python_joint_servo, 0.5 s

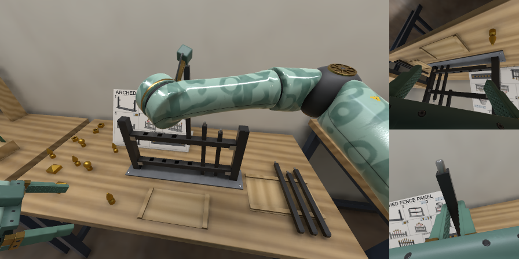R joints 115 19 -93 106 80 -137 -31, 629 -109 395, 89 -37 -25, -38 -92 0, 15. L joints 67 81 -57 129 119 -57 -12, 448 224 215, 29 -65 -70, 92 40 0, 110. Torso joints 232. Base. Head -14 36. Camera 198 -22 562, 79 -20 -58, -25 -97 0
right.servo_j([2.015, 0.336, -1.630, 1.854, 1.397, -2.397, -0.534])
right.gripper.move(0.015)
left.servo_j([1.163, 1.416, -1.002, 2.245, 2.069, -0.994, -0.216])
left.gripper.move(0.110)
torso.move(0.232)
base.move(0.000, 0.000, 0.000)
head.move(-0.250, 0.620)

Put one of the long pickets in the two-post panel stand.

right.servo_j([1.833, 0.321, -1.773, 1.861, 1.205, -2.368, -0.397])
right.gripper.move(0.000)
left.servo_j([1.162, 1.417, -1.002, 2.245, 2.069, -0.993, -0.217])
